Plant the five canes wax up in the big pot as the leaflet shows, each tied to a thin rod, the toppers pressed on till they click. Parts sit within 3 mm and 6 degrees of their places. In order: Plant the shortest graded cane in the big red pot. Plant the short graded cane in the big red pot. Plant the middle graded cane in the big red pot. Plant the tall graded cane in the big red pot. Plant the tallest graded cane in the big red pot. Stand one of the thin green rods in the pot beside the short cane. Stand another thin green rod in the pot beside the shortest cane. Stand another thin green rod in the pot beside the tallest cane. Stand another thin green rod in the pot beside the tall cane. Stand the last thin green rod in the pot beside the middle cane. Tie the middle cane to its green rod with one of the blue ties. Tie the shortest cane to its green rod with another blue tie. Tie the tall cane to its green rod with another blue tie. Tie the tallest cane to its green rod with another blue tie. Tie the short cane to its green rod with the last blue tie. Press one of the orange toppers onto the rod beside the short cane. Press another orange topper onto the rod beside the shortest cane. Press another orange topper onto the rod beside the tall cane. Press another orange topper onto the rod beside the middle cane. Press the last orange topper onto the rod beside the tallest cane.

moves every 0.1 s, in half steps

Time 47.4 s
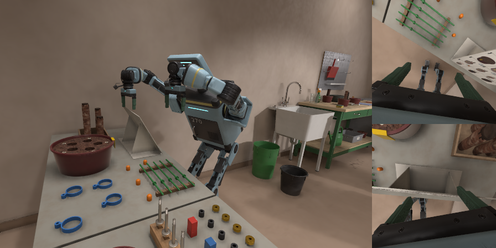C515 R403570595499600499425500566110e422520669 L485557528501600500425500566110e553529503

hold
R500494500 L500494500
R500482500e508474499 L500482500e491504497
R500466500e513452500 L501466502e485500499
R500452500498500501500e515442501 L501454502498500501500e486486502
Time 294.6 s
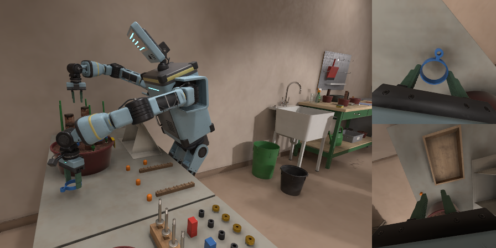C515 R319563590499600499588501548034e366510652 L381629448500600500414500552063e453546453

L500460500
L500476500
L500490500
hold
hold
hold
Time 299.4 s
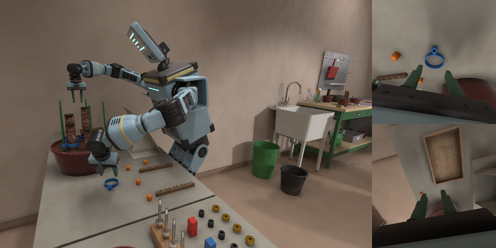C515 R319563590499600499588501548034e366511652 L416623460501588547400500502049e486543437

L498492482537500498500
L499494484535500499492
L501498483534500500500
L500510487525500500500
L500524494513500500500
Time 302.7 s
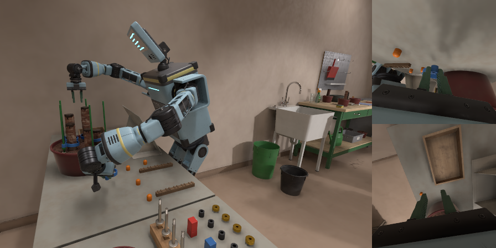C515 R319563591499600499588501548034e366510652 L415623456501571571400499501016e481552439

hold
hold
hold
L501482515500494500500
L501462529500488500500
L502438546500484500500e549460482
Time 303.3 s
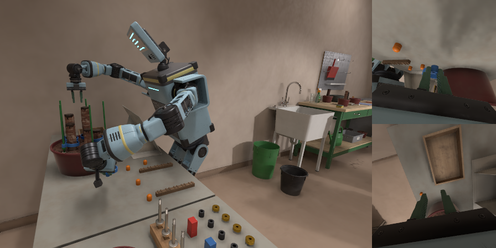C515 R319563590499600499588501548034e366510652 L415619459498571571400500497016e486549438

L502422558502480499500e558454483
L499410563502476499500e561454487
L498408564502476499500
L496408564503476501500
L491408562501476502500
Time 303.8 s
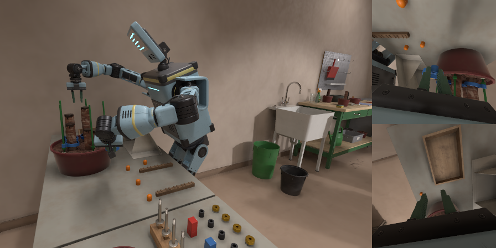C515 R319563591499600499588501548034e366510652 L415596476483570569403500476016e500538434

L485408557500476500500
L479408557502474499500e508462499
L471408554502474499500e498460501
L465408549503476501500e484462503
L458406545501476502500e472460505
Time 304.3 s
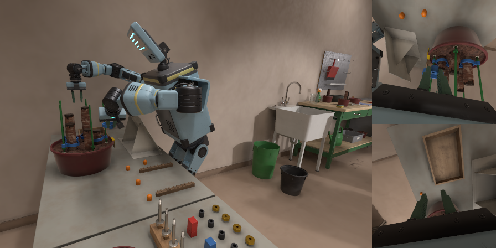C515 R319563590499600499588501548034e366510652 L409571490468570563411500455016e501528434

L453412543502476499500e465452507
L447410538500476500500e457450510
L445410537501476502500e454444513
L448422534500478500500
L453424530501480502500
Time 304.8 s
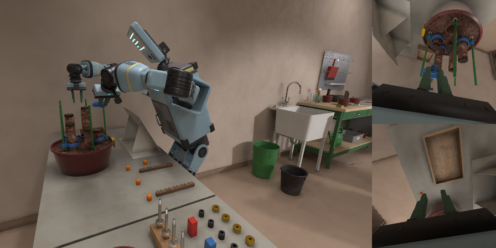C515 R319563590499600499588501548034e366510652 L396548501455570555423500437016e490514438

L467460521500484500500
L479488513500490500500
hold
L498502501
hold
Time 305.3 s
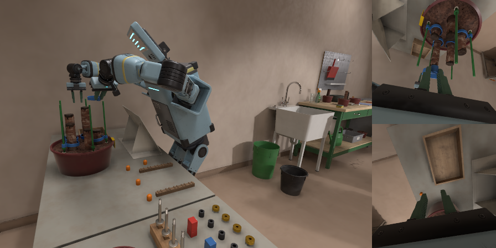C515 R319563590499600499588501548034e366510652 L391543504451571551428500431016e486510440

hold
R500500500 L492502488
L481502475
L473504462
L471504461
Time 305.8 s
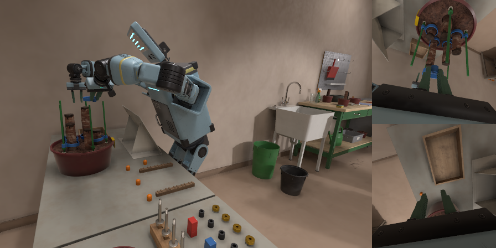C515 R319563590499600499588501548034e366510652 L386544498451571551428500431016e484512440

L476504466
L482502476
L492508488
L497514497
L500520500
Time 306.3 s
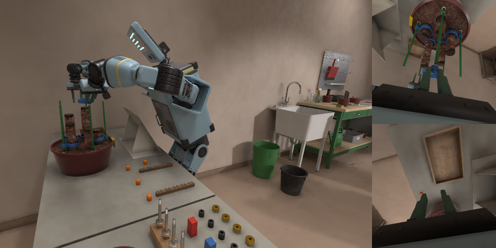C515 R319563590499600499588501548034e366510652 L383545494451570551428500431016e483514439

L500520500
L500518500e501500497
L500516500
hold
hold
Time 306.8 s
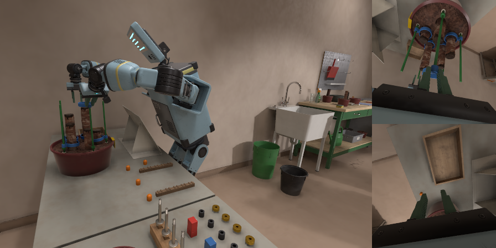C515 R319563590499600499588501548034e366510652 L383550494451570551428500431016e483515439

hold
L500522500
L502546499
L502570499
L502580499
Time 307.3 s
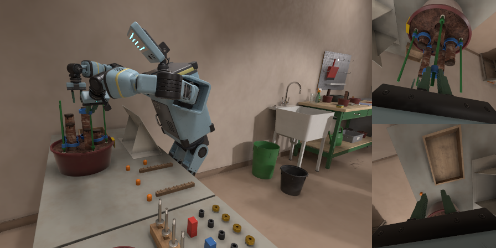C515 R319563590499600499588501548034e366510652 L383561494451571551428500431016e483519438

L503588501e500534494
L503590501e495530497
L503590501e495534497
L502586499e495538497
L504590499e493540498
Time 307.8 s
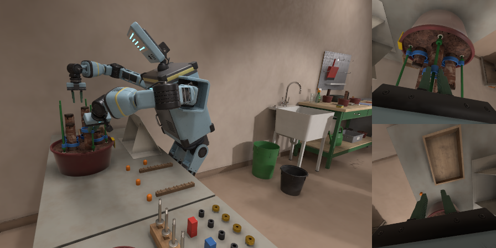C515 R319563590499600499588501548034e366511652 L384584495451570551428500431016e481528437

L502582499e494534500
L503566501e492528502
L503550501e492522502
L503538501e494516502
L501526502e496512501
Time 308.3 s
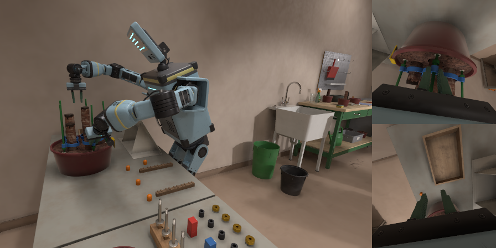C515 R319563590499600499588501548034e366511652 L385598494450570551428500431016e480535438

L501512502e496504501
L503504501502502499518
hold
hold
hold
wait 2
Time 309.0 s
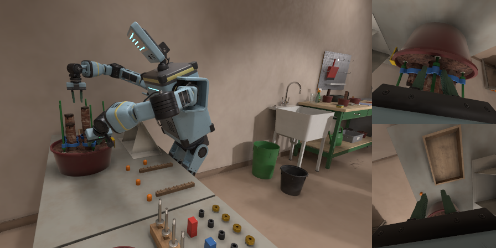C515 R319563590499600499588501548034e366510652 L385600495451570552427500431034e479536438

L511486488
L526474477500500500505
L552478466500504500500
L574494463500508500506
L586522468500512500500
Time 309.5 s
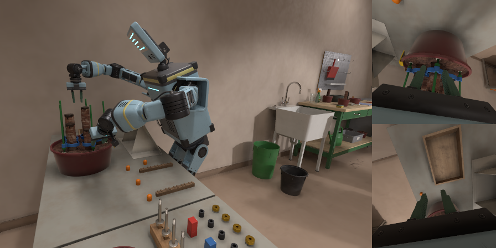C515 R319563590499600499588501548034e366511652 L395596488452570553426500433040e492536435

L591546481499514498503
L590562505499516498500
L583564528500518500500e542518501
L568564554500518500500
L552560571500516500500
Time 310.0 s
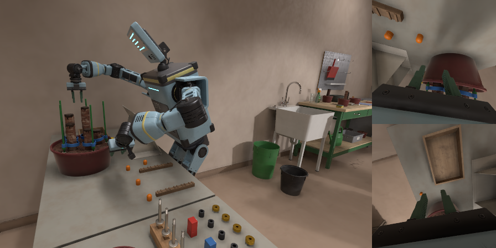C515 R319563590499600499588501548034e366511652 L417611491461570559417500445043e506542434

L540558573499514498500
L531554564499510498506
L519546540500506500500
L507536517
L501520502500502500497
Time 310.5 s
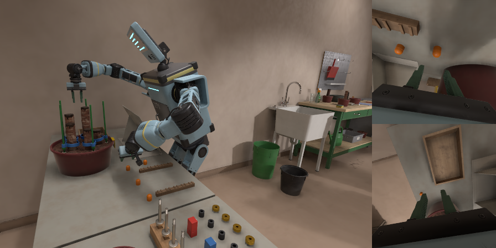C515 R319563590499600499588501548034e366511652 L424624505466570562412500452049e501548435

L500508500
hold
hold
hold
hold
L500512500
